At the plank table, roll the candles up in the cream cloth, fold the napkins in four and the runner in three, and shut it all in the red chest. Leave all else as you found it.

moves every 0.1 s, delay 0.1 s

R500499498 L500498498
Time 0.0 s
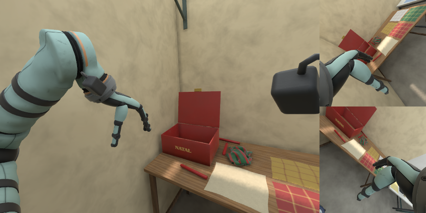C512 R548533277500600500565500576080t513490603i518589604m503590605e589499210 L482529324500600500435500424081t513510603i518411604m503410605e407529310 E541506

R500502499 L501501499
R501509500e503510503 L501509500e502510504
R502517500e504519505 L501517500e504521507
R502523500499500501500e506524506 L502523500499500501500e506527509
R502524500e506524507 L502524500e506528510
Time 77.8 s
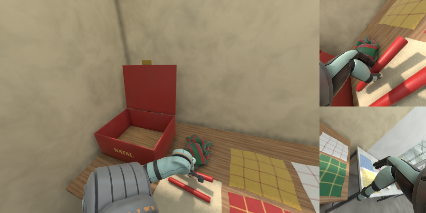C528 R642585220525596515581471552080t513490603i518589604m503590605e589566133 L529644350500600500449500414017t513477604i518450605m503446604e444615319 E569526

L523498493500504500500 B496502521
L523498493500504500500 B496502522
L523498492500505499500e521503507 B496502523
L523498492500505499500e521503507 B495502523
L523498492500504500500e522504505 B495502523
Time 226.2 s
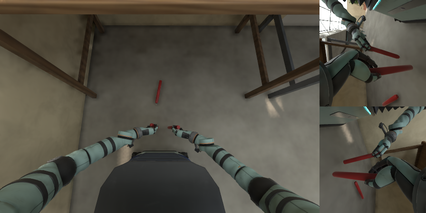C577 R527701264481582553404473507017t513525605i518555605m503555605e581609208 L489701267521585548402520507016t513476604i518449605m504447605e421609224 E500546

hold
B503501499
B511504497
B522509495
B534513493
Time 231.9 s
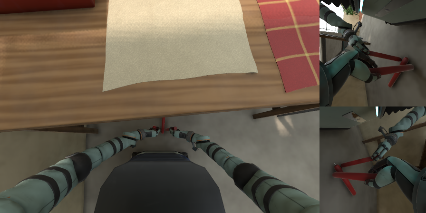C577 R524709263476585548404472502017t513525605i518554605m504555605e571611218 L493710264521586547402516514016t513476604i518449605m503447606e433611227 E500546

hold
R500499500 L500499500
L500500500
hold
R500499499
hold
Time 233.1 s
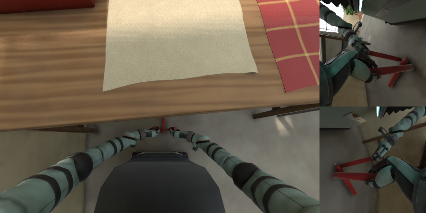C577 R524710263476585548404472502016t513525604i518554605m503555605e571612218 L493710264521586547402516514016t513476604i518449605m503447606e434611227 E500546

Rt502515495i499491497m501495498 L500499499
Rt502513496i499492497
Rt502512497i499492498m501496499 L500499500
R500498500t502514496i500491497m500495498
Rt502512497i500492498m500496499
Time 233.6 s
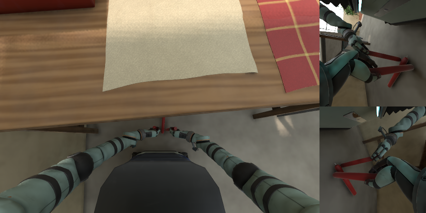C577 R524710263476585548404472502017t513525604i517555605m504555605e571612218 L493711264521586547402516515016t513476604i518449605m503447606e435611227 E500546

hold
hold
hold
Rm500495498 L500499500
hold
hold
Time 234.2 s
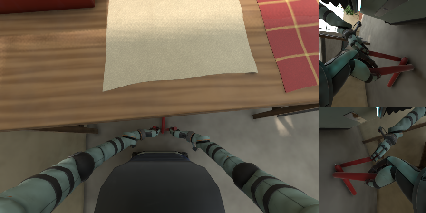C577 R524710263476585548404472502017t513525605i518555605m503555605e571612218 L493711264521586547402516514016t513476604i518449605m503447606e435611228 E500546

hold
Lt499486496m500508496
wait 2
L500499499
hold
L500499500
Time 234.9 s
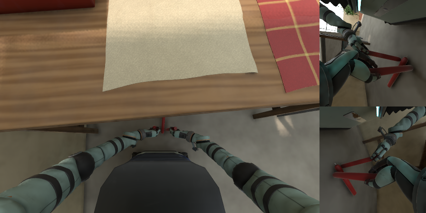C577 R524710263476585548404472502017t513525605i518555605m503555605e571612218 L493711264521586547402516514016t512476604i518449605m503447605e436611228 E500546

hold
hold
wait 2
R500497500t501512497 L500498500
R500496500 L500497500
hold
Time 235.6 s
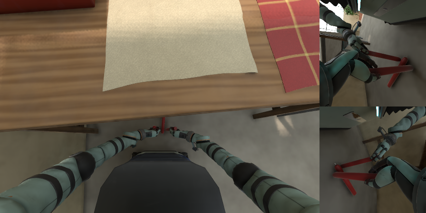C577 R524710263476585548404472502017t513525605i518555605m503555605e571612218 L493711264521586547402516514016t512476604i518449605m503447605e435611228 E500546

L500497499
hold
Lt502486496
hold
L500498500
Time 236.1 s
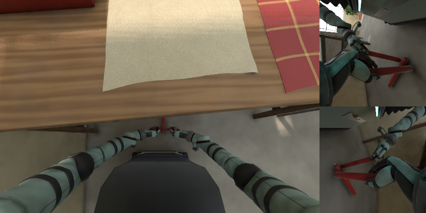C577 R524709263476585548404472502017t513525605i518555605m503555605e572611218 L493711264521586547402516515016t512476604i518449605m503447605e435611227 E500546

hold
Rt500512496
hold
R499498499 L502498500
R498498499 L503498500
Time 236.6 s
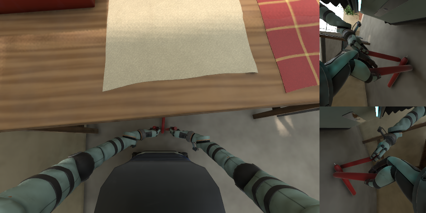C577 R524709263476585548404472502017t513525604i518555605m503555605e571611218 L493711264521586547402516514016t513476604i518449605m503447605e435611227 E500546

R498498500 L503498500
R498498500 L503498500
R498498499 L503498499
R498498499 L503498499
L503498500
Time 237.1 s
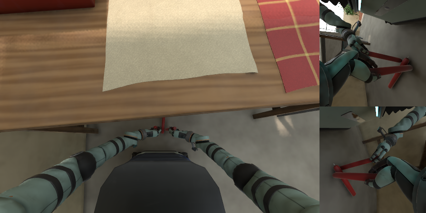C577 R523709262476585548404472502017t513525604i518555605m503555605e571612217 L495711264521586547402516514016t513476604i518449605m503447605e437611228 E500546

R498498500 L503498500
L502498499
R499498499 L502498499
R499498499
hold
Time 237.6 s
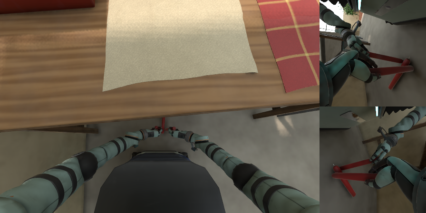C577 R522709262476585548404472502017t512525604i518555605m503555605e570612217 L496711264521586547402516514016t512476604i518449605m503447605e438611228 E500546

hold
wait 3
R499498500 L501498500
hold
R499498500 L501497500
L501497499
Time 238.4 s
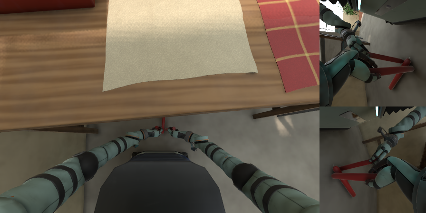C577 R521709263476585548404472502017t512525604i518554605m503555605e570612218 L496711264521586547402515515016t512476604i518449605m503447605e438611228 E500546

L501498499
R499498499
hold
hold
hold
hold
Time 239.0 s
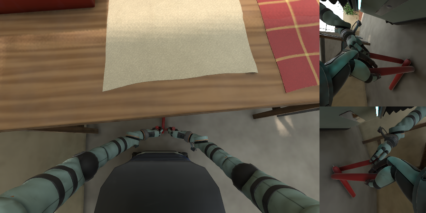C577 R521709262476585548404472502017t512525604i518554605m503555605e570612218 L497711264521586547402515514016t512476604i518449605m503447605e438611228 E500546

R500497500 L500497500
R500496500 L500496500
R500495500 L500496499
R500495500 L500495499
R500496500 L500495500
R499496500 L500496500
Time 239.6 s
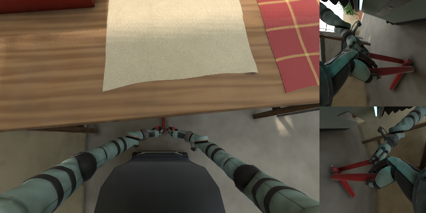C577 R521708263476585548404472502017t512525604i518554605m503555605e572611216 L497710264520586547402515514016t512476604i518449605m503447605e436611227 E500546

R500495500 L500496500
R500495500 L500495500
Rt502513497m501494498
R499496499t502512497 L500496499
R500495500 L500496500
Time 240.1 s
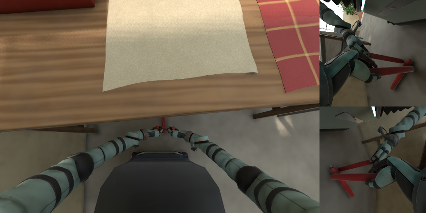C577 R521707263476585548404472502017t512525604i518554605m504555605e574611215 L497709264521586547402515514016t512476604i518449605m503447605e434611227 E500546

R500496500m500495498 L500496500
R500497500
hold
hold
R502498499501499501500 L498498499501500499500
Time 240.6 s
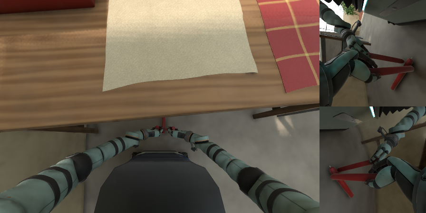C577 R521706263476585548404472502017t512525604i518554605m504555605e574611215 L497708264521586547402515514016t512476604i518449605m503447605e433611227 E500546

R503499499 L495499498501500498500
R504499498500499501500 L494499497500499497500
R505499497 L493499497500499496500t500486495m501507497
R505500497500499501500 L492500497500499496500
R505500498 L492500497500499497500
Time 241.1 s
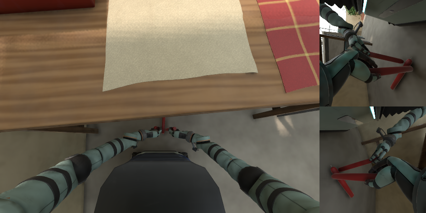C577 R523707262474584548404471500017t512525604i518554605m504555605e575611216 L494708263524584548403520514016t512476604i518449605m503447605e433611225 E500546

R505499498500500501500 L492499497500500497500
R505500497500499501500 L492499497500499496500
R504501497 L493501497500499497500
R503502498 L494502498500500498500
R501501500 L496502499
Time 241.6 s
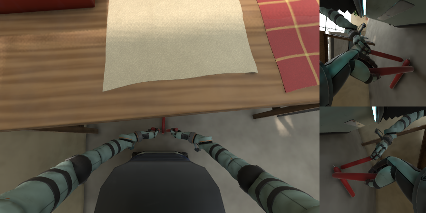C577 R525708261472584547405469499017t513525604i518554605m504555605e574611217 L490709261529583548404526512016t512476604i518449605m503447605e434611226 E500546

R500501500 L499502499
hold
hold
hold
L501498500t502486496
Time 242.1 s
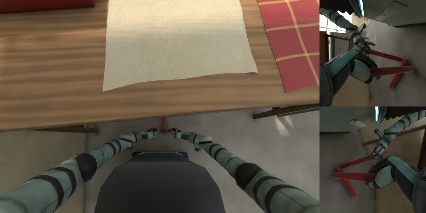C577 R526709261472584547405469499017t513525604i518554605m504555605e573611218 L490711261529583548404527513016t512476604i518449605m503447605e437611227 E500546

R499498499 L502498500
R498498499 L503498499
R497498500 L504498499
R498498500 L504498500
R498498499 L503498500
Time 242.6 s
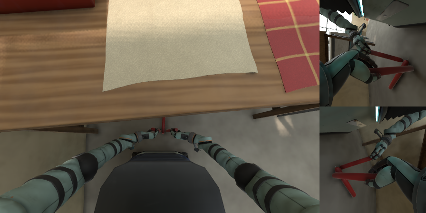C577 R525709261472584547405469499017t513525604i518554605m504555605e572611218 L491711261529583548404527513016t513476604i518449605m503447605e439611227 E500546

R498498499 L503497499
R498498499 L503497499
hold
hold
L500498500
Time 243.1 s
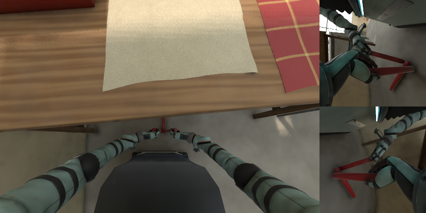C577 R524709260472584547405469499017t513525604i518554605m504555605e572611218 L492711261529583548404527512016t513476604i518449605m503447605e439611227 E500546

hold
hold
R499498500 L501498499
R498498500t503512497 L502498499
R497498500 L503497500
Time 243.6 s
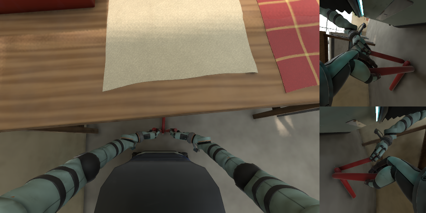C577 R524709260472584547405469499017t513525604i518554605m504555605e571611218 L493711261529583548404526512016t513476604i518449605m503447605e440611227 E500546

R497497500
R497497500 L502497499
R497498500t501513497m501494498 L502498499
R497498500500500501500t501512497 L502498500i499507497
R497498500 L503497500
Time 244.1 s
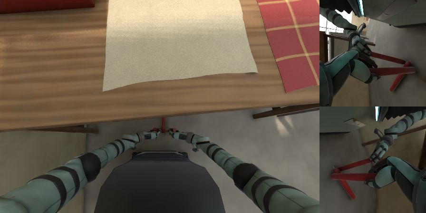C577 R522709261472584547405469499017t513525605i518555605m504555605e571612218 L494711261529583548404526512016t512476604i518449605m503447605e441611227 E500546

R497498500 L502497499
R496497500 L502497499
R496497500t503514496i499491497 L502498499500500499500
R497498499t503516495i499490497m500493497 L502498499
R497498499t504517494i499489496m500492496 L502497500
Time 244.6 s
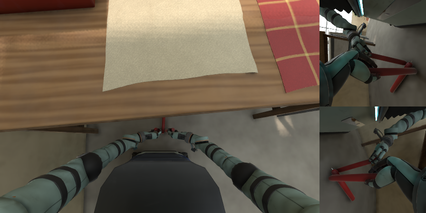C577 R520709261472584547405469499017t512525605i518554605m504555606e569612218 L495711261529583548404527512016t511476604i517449605m503446606e443611227 E500546

R497497500 L502497500
L501497499
Rt504517495 L501497499
hold
hold
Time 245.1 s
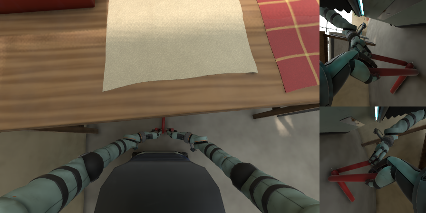C577 R519709261472584547405469499017t512525604i518554605m504555605e569612218 L496711261529583548404527512016t511476604i517449605m503446606e443611227 E500546

Lt504486497
hold
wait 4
Lt505486496
hold
hold
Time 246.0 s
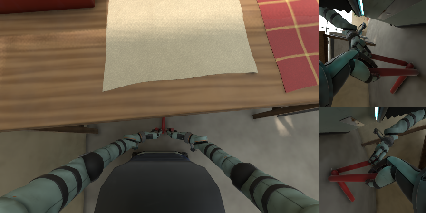C577 R519709261472584547405469499017t512525604i518554605m504555605e569612218 L496711261529583548404527512016t511476604i517449605m503446606e443611227 E500546

R500497500 L500495500
R500496500
R500495500 L499495499
L500495500
R499496499 L500495500
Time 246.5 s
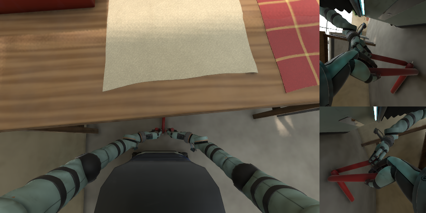C577 R520708261472584547405469499017t512525604i518554605m504555605e571612217 L496710261529583548404527512016t512476604i517449605m503446606e439611226 E500546

R499495500 L500495500
R500495500 L500495499
R500495500 L500495499
R500495500 L500495500
Rt505517495
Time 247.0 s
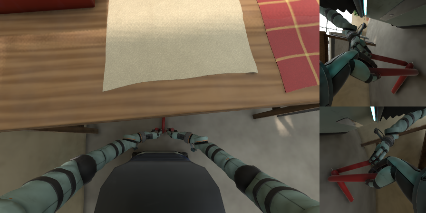C577 R519707261472584547405469499017t512525604i518554605m504555605e573611216 L496708261529583548404527512016t512476604i517449605m503446606e436612225 E500546

R500497499 L500497500
L500497500
hold
hold
R500496500 L500496499
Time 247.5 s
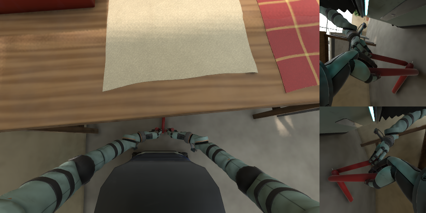C577 R519707261472584547405469499017t513525604i518554605m504555605e573611215 L496708261529583548404527512016t512476604i517449605m503446606e435612225 E500546

R500494500 L500494499501500499500
R500493500501500501500 L500492500
R500491500 L500491500
R500489500 L500489500501500499500
R499487500501500500500 L500487501
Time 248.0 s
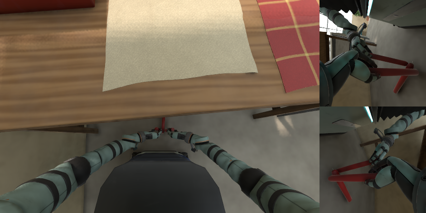C577 R519704261472583547405469499017t513525604i518554605m504555605e577611213 L496705261530582548404527513016t512476604i517449605m503446606e430611223 E500546

R500487501502500500500 L500487501501500499500
R500487502502500501500 L500487501502500499500
R500487501 L501487501t505486496i499507498m500509496
R500487501501500501500 L500487502
R500487502502500501500 L500488502501500499500
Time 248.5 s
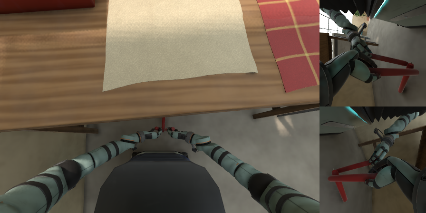C577 R520697262472583549405469498017t513525604i518554605m504555605e583609210 L496699262530581550405527513016t512476604i517449605m503446606e423610221 E500546

R500487503 L500488502
R500488503501500501500 L501487502502500499500
R500488503 L500488503
R500488503501500501500 L500488504
R499488503502499501500 L501488504501500499500
